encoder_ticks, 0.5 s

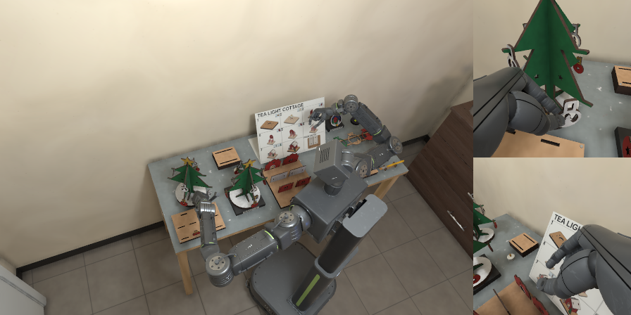R joints -30 71 60 126 111 -73 34, 370 -312 1141, -6 64 -77, 100 9 0, 8, tips 12 25 105, 13 54 106, 5 37 62, -8 34 55, -18 33 50. L joints 67 85 -85 119 65 -26 72, 488 277 957, 12 -61 -78, -97 -22 3, 0, tips 13 -32 105, 14 -45 106, 6 -37 56, -8 -35 50, -18 -34 45. Torso joints 729. Base. Camera -186 810 2436, 41 -43 -80, -68 -73 5
1701,2852,2727,3478,3311,1218,2431,8,12,25,105,13,54,106,5,37,62,-8,34,55,-18,33,50,2808,3010,1085,3401,2789,1748,2867,0,13,-32,105,14,-45,106,6,-37,56,-8,-35,50,-18,-34,45,729,0,0,2048

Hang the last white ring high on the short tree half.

1701,2851,2727,3478,3311,1217,2431,8,12,25,105,13,55,106,6,37,62,-8,34,55,-18,33,50,2809,2872,1164,3496,2430,1405,3417,0,13,-39,103,15,-39,104,6,-37,56,-8,-35,50,-17,-34,45,729,0,0,2048
